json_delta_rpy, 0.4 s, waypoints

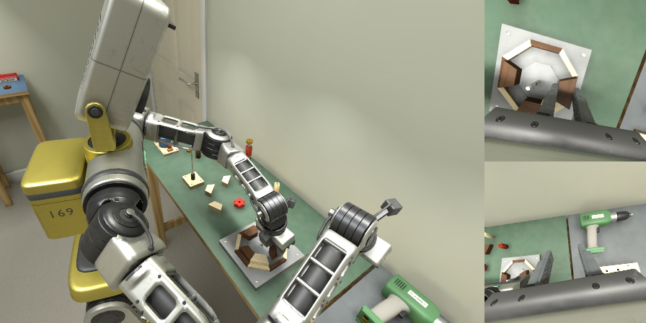R 550 -317 265, 57 24 -79, 39 -92 0, 46. L 443 -145 80, 23 8 -97, 33 -94 0, 27. Base. Camera 134 -601 780, 29 75 -59, 95 -32 7

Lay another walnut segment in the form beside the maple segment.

{"right": {"position": {"x": 0.4, "y": 0.3, "z": -0.2}}, "left": {"position": {"x": -3.7, "y": -1.1, "z": -6.6}, "rotation": {"roll": -0.5, "pitch": 0.0, "yaw": -1.7}, "grip": 0.13}, "base": {"forward": 0.1, "left": 0.0, "turn_left": 0.0}}
